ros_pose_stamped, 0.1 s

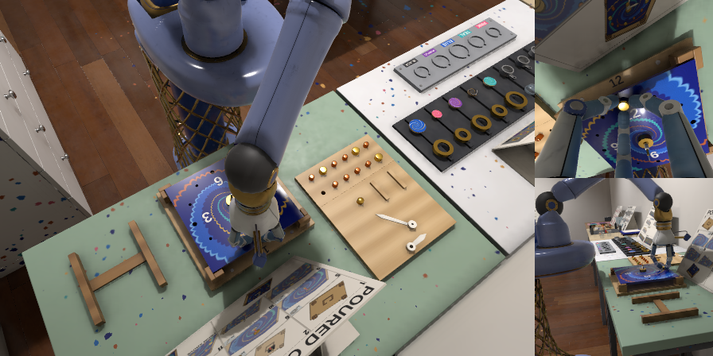R 499 -167 56, 0 0 -100, -84 -55 0, 18, tips 0 -17 145, 14 8 144, -15 9 145. Base. Camera 721 -293 715, -41 29 -86, 55 83 1
pose: {position: {x: 0.4990, y: -0.1670, z: 0.0556}, orientation: {x: -0.880, y: 0.474, z: -0.002, w: 0.001}}
gripper: {position: 0.0180}
thumb: {thumb_x: 0.0000, thumb_y: -0.0169, thumb_z: 0.1447}
index: {index_x: 0.0144, index_y: 0.0085, index_z: 0.1443}
middle: {middle_x: -0.0150, middle_y: 0.0088, middle_z: 0.1446}
base: {forward: 0.0000, left: 0.0000, turn_left: 0.000}

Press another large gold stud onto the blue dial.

pose: {position: {x: 0.4976, y: -0.1619, z: 0.0723}, orientation: {x: -0.886, y: 0.463, z: -0.002, w: 0.000}}
thumb: {thumb_x: 0.0000, thumb_y: -0.0159, thumb_z: 0.1446}
index: {index_x: 0.0145, index_y: 0.0087, index_z: 0.1443}
middle: {middle_x: -0.0151, middle_y: 0.0090, middle_z: 0.1446}
